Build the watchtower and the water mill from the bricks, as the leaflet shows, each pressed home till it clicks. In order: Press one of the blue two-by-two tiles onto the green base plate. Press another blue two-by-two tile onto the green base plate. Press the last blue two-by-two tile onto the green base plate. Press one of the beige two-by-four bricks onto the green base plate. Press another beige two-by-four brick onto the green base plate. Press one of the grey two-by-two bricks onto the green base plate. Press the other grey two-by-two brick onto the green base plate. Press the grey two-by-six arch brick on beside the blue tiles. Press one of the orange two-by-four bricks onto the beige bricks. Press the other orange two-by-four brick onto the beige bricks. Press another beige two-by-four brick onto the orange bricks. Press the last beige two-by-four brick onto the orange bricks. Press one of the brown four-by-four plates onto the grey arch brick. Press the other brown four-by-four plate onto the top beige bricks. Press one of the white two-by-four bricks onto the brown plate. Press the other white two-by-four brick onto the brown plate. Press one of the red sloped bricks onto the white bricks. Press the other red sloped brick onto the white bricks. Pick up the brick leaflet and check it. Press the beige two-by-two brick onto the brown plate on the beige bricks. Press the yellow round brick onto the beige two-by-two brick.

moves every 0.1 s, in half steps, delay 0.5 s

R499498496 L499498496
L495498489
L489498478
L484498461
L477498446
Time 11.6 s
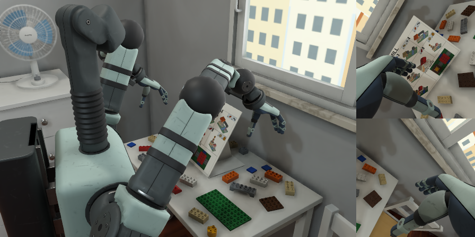C526 R563616470500600499594500534081t513490603i518589604m503590605r489590602e509559400 L474622542500600500406500467081t513510603i518411604m503410605r489410602e462544484

L476498444
L481498458
L488498476
L495498489
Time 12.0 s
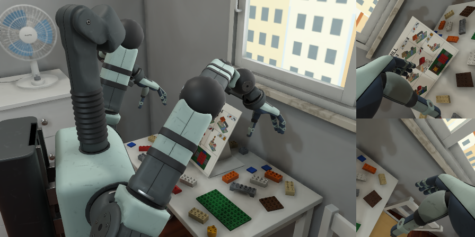C526 R563616470500600499594500534081t513490603i518589604m503590605r489590602e509559400 L472622538500600500406500467081t513510603i518411604m503410605r489410602e462543481

hold
hold
hold
hold
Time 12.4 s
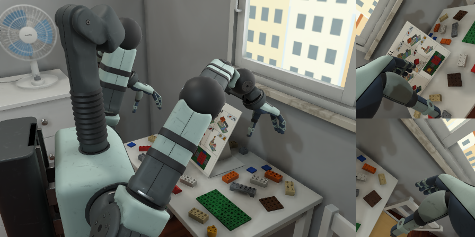C526 R563616469500600499594500534081t513490603i518589604m503590605r489590602e509560400 L468622530500600500406500467081t513510603i518411604m503410605r489410602e461542475

hold
L497498497
hold
L499498496
hold
L499498496
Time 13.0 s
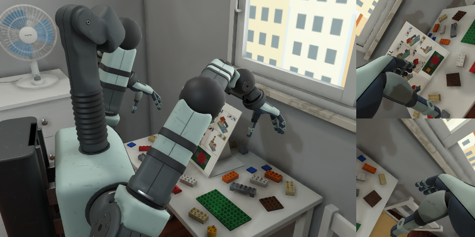C526 R563616470500600499594500534081t513490603i518589604m503590605r489590602e509560400 L468622529500600500406499467081t513510603i518411604m503410605r489410602e461542474

L499496496
R497490499e501492502 L499488496e503492503
R497474497e501478502 L497474499e503476503
R499458496e501464502 L497460499e501464502
R499448496e497458503 L497448497e499458498
R499448496e497458503 L499446496e499458496
R499454496e499462504 L499454496e500458500
R499458498e501462504 L499458498e501460502
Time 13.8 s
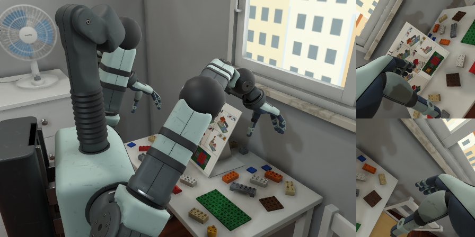C526 R563615470500600499594500534081t513490603i518589604m503590605r489590602e509557400 L468620529500600499406499467081t513510603i518411604m503410605r489410602e462539474

R499458498e501462504 L499456498e501460504
R499460496e503462501 L499458498e503460503
R497458497e501460502 L499458496e501460504
R499462496e503462501 L499464496e502460506
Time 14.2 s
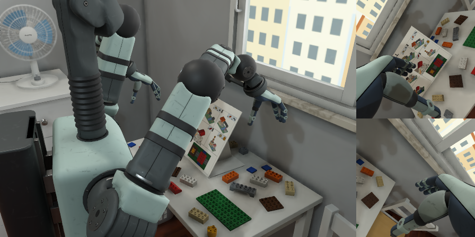C526 R563604470500600499594500534081t513490603i518589604m503590605r489590602e509548400 L468610529500600499406500467081t513510603i518411604m503410605r489410602e461530473

R499474496e505468503 L497474497e504466511
hold
hold
hold
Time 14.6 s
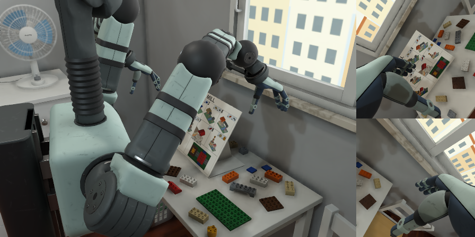C526 R563595470500600499594500534081t513490603i518589604m503590605r489590602e509539400 L468601529500600499406499467081t513510603i518411604m503410605r489410602e461521473

hold
hold
hold
Re513512502
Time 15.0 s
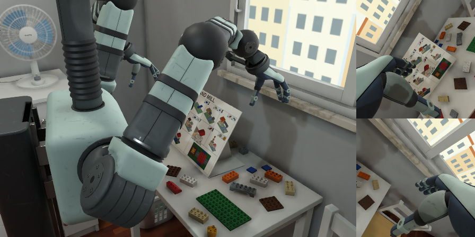C526 R563591470500600499594500534081t513490603i518589604m503590605r489590602e510534400 L468597529500600499406500467081t513510603i518411604m503410605r489410602e462516475

Re524522503
R499500498e526524504
Re525524505
Re520524504
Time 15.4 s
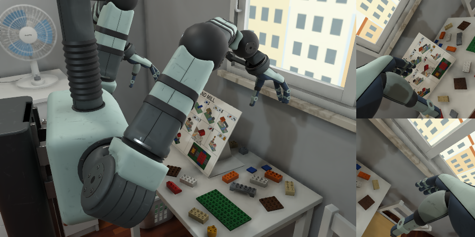C526 R563591470500600499594500534081t513490603i518589604m503590605r489590602e509534400 L468596529500600499406499467081t513510603i518411604m503410605r489410602e462516474

hold
hold
hold
hold
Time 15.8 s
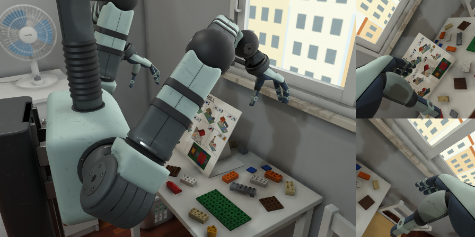C526 R563591470500600499594500534081t513490603i518589604m503590605r489590602e515538400 L468596529500600500406499467081t513510603i518411604m503410605r489410602e462516474

hold
R499498496 B501501501
B504505507
B509513518
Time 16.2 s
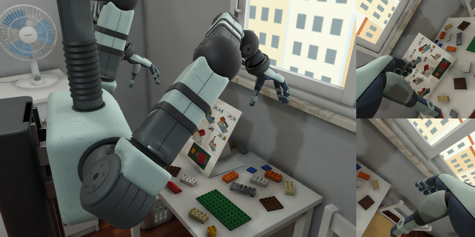C526 R563591470500600499594500534081t513490603i518589604m503590605r489590602e516540400 L468596529500600499406499467081t513510603i518411604m503410605r489410602e462516474

B514521530
B520529541
B525537550
B529544559
B531549566
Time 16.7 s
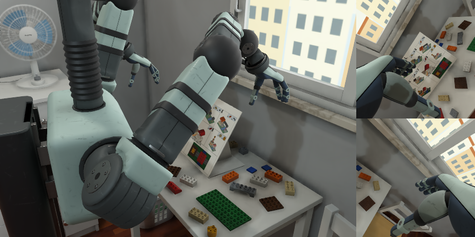C526 R562590474500600499593500536081t513490603i518589604m503590605r489590602e517540405 L466596531500600500406500465081t513510603i518411604m503410605r489410602e461516478

B533552571
B534555574
B536557578
L497500499 B536557578
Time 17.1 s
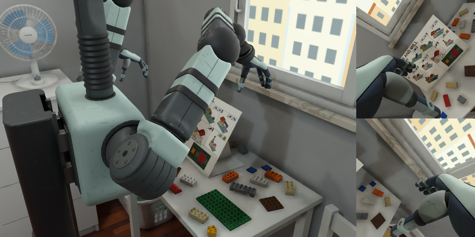C526 R555591510500600499587501549081t513490603i518589604m503590605r489590602e520540435 L452596553499600500413499451081t513510603i518411604m503410605r489410602e454516498

B536557578
B535555575
B533551570
B530548565
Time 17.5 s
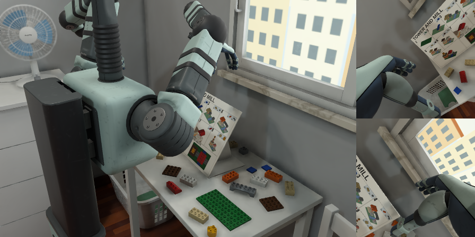C526 R533591561500600499574501567081t513490603i518589604m503590605r489590602e516540479 L423596580500600499425499433081t513510603i518411604m503410605r489410602e438516527

B527542557
B524536549
B519528540
B513520528
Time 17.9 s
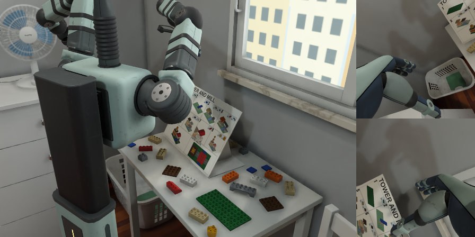C526 R500591608501600499557501582081t513490603i518589604m503590605r489590602e503540523 L389597600500600499443499418081t513510603i518411604m503410605r489410602e415516551

B509512518
hold
hold
hold
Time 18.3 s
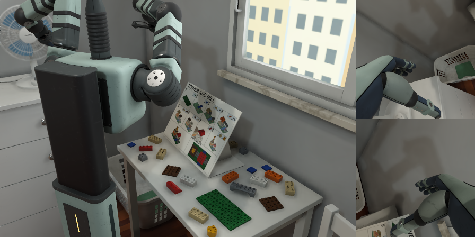C526 R472591633501600499544501590081t513490603i518589604m503590605r489590602e488540550 L363597609500600499456499410081t513510603i518411604m503410605r489410602e398516564

hold
hold
hold
hold
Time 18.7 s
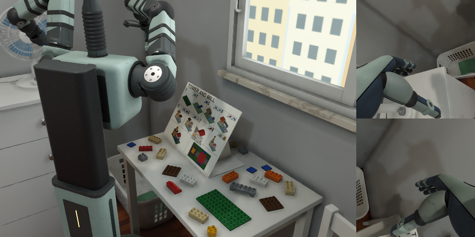C526 R467591637501600499541500591081t513490603i518589604m503590605r489590602e485540555 L359596610500600499459500409081t513510603i518411604m503410605r489410602e394516567

hold
hold
hold
hold
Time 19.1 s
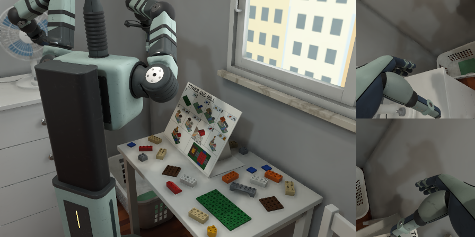C526 R467591637501600499541501591081t513490603i518589604m503590605r489590602e484540555 L358597610500600499458499409081t513510603i518411604m503410605r489410602e394516567

Ri499500500m500493500r500498500
Ri497500500m500474495r500479500
Ri496500500m501455478r501453487
Ri496500500m502455461r502449465
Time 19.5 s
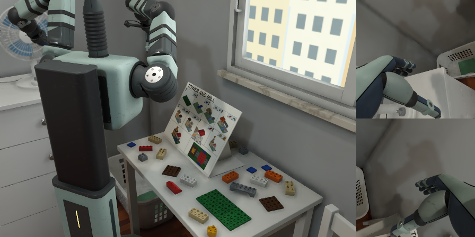C526 R467591637501600499541500591081t513490603i518589604m503590605r489590602e485540555 L359596610500600499458499409081t513510603i518411604m503410605r489410602e394516567

Rm501472463r502465454
Rm501490477r501488467
Rr501498484
Rm500500497r500500495
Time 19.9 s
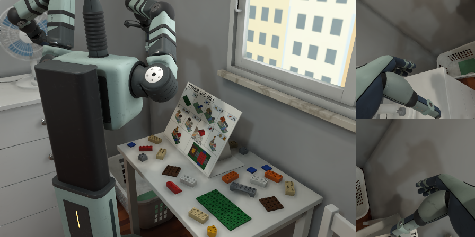C526 R467591637501600499541501591074t513490603i515589604m504564600r490569602e485540555 L359597610500600499458499409081t513510603i518411604m503410605r489410602e394516567

R501504496t500502501i500498501
R496518487500496500500t500505501i500494501m500500499
R491536478500490500500t500508501i500491498e529494493
R487558466501482502500t500510497i500490493
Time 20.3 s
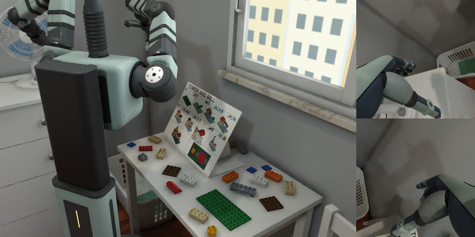C526 R467591637501600499541501591060t513489603i513588604m505537564r491534558e485540555 L359596610500600499458499409081t513510603i518411604m503410605r489410602e394516567

R483576457501476502500t500510493i500490488
R479588452501472502500i500491488
R477592453503468501500i500491492
R477590453503466501500t495495494i500497497
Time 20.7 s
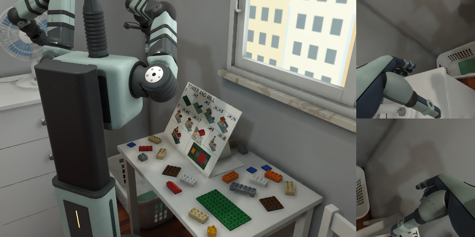C526 R466595635501600499538500593053t513493604i513581605m505537562r491534556e488539555 L359597610500600499458499409081t513510603i518411604m503410605r489410602e394516567

R477588453501464502500t497495491i500497499
R477584453501462502500t498499488i500498500
R479584454503462501500t499504491
R480582456503464501500t500508494i500498500e534552515
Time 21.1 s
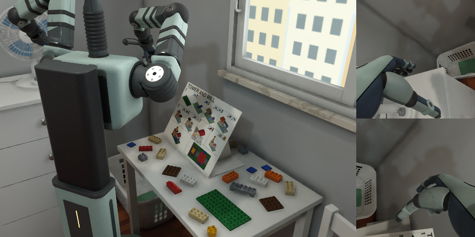C526 R461613626500600500518500598030t515510605i513568592m505537562r491534556e500543555 L359596610500600499458499409081t513510603i518411604m503410605r489410602e394516567

R481582458503464501500t500502500i500497499
R481584458503464501500t501510500i502489497m500500498r500500498
R480582456503464501500t501501499i500500501m500500501r501500500
R478586455503462501500t501501498i500503501m500500501r501500500
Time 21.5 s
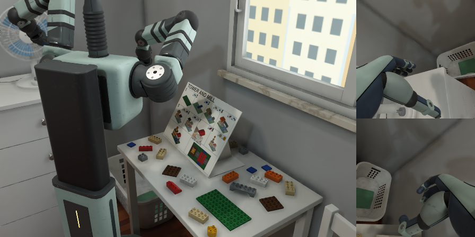C526 R456632617499600501490499600031t512507594i513565591m505537562r491534556e508550557 L359596610500600499458499409081t513510603i518411604m503410605r489410602e394516567

R478586455503464501500t500499498m500500501r500500501
R477590453502464499500e512576511
R477590453502466499500
R480588456503470501500t500501500
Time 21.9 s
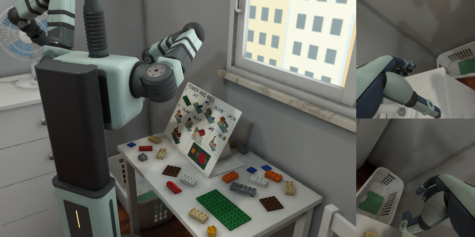C526 R451650608498600502464497593020t513515592i514558590m505537561r492534555e514562560 L359596610500600499458499409081t513510603i518411604m503410605r489410602e394516567

R481580458503474501500
R484562467503482501500
R488542476502488499500
R494520487
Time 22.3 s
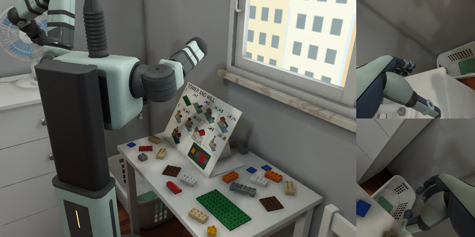C526 R446670598497600503441496580024t513514590i514564591m505537563r492534555e516578562 L359597610500600499459499409081t513510603i518411604m503410605r489410602e394516567

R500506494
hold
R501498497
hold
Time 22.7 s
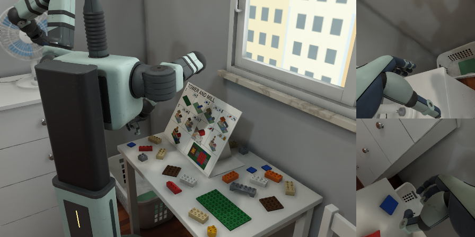C526 R442684591496600504429495571023t513515591i514564591m505537563r492534556e514589564 L359596610500600499458499409081t513510603i518411604m503410605r489410602e394516567

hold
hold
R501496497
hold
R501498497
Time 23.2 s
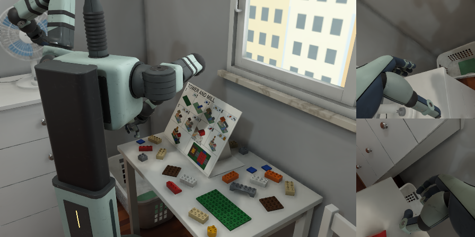C526 R441685591496600504429495570023t513515591i514564591m505537563r492534556e514589564 L359596610500600499458499409081t513510603i518411604m503410605r489410602e394516567

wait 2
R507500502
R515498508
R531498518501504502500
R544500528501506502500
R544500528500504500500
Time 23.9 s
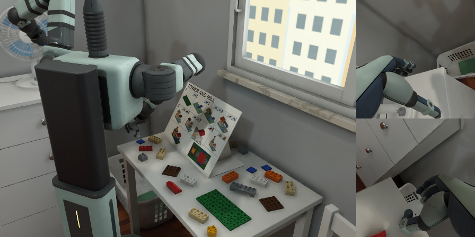C526 R442685591496600504429495570023t513515591i514564591m505537563r492534556e514589564 L359596610500600499458499409081t513510603i518411604m503410605r489410602e394516567

R533498519500502500500e518500490
R520498511500502500500
hold
hold
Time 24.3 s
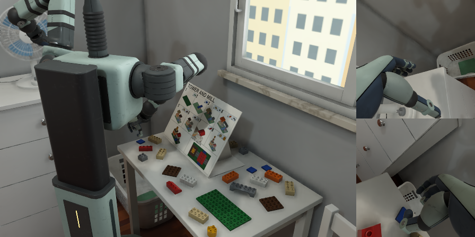C526 R447685595496600504431494572023t513515591i514564591m505537563r492534556e517588562 L359597610500600499458499409081t513510603i518411604m503410605r489410602e394516567

R499502498
R497512497
R494528494
R491544492500498500500
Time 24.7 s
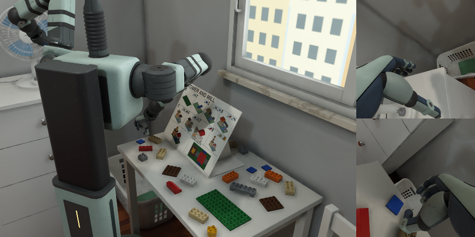C526 R452685598496600504432495573023t513515591i514564591m505537563r492534556e520588560 L359596610500600499458499409081t513510603i518411604m503410605r489410602e394516567

R489554493500496500500
R494550495
R497536499
R501520497
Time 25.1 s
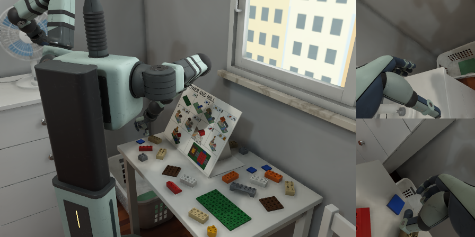C526 R452688598496600504432495573023t513515591i514564591m505537563r492534556e519590561 L359596610500600499459499409081t513510603i518411604m503410605r489410602e394516567

hold
hold
hold
Rt501502501i500497500
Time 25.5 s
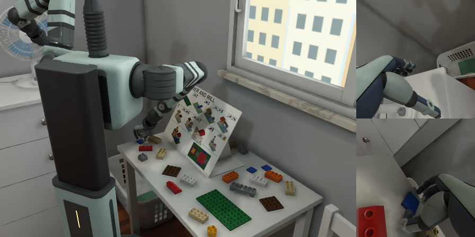C526 R450698597496600503430495572023t513515591i514564591m505537563r492534556e516599562 L359597610500600499458499409081t513510603i518411604m503410605r489410602e394516567

Rt501504501i500495500
Ri500495500
Ri501495500
Ri501495500
Rt501500500i500499500
Rt500501500i500498499m500500499r500500499
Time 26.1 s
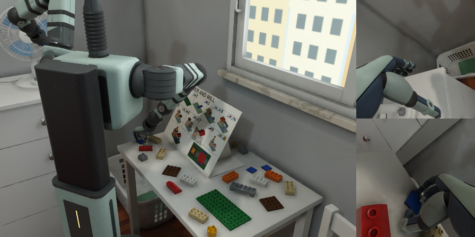C526 R450699597496600503430495572022t513515590i514563591m505537563r492534556e515599562 L359596610500600499458499409081t513510603i518411604m503410605r489410602e394516567

Rt500504499i500496498m500500497r500500497
Rt500506499i501493497
Ri501494498m500500497
Rt500507499i501492498m500500497r500500498
